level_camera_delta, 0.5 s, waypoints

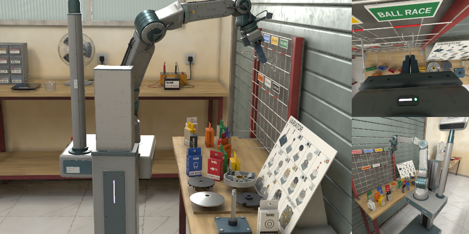R 340 210 1773, 45 89 3, 7 -1 -100, 3. Base. Camera 674, 0 24 97, 100 -1 0

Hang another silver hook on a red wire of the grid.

R502491500500500500497 B500500500
